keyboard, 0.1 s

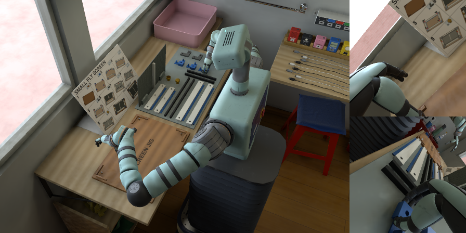R 196 1358 1580, -9 99 5, -51 0 -86, 27, tips 12 19 104, 18 57 106, 3 59 105. L -305 1254 915, -9 99 5, 90 10 -42, 81, tips 13 10 103, 18 -89 104, 3 -90 105. Base. Camera 1384, 0 75 66, 100 0 0

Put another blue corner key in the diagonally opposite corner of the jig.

R> r7 x15
